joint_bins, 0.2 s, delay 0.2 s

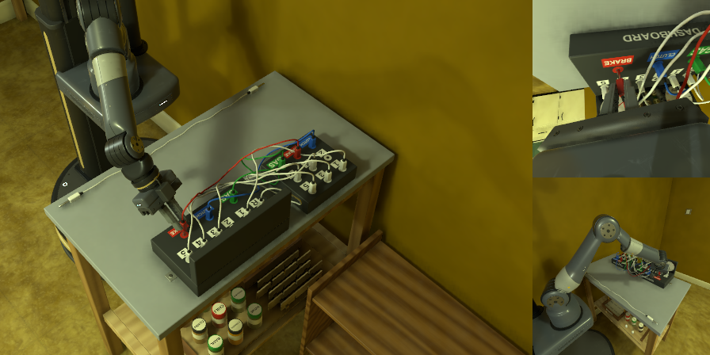R joints 28 47 69 40 42 -68, 662 -216 894, 59 17 -79, -26 97 1, 13. Torso joints 421. Base. Camera 1470 -730 2144, -47 46 -75, 68 73 2

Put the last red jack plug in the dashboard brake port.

128 131 130 131 125 124 0 128 128 128 128
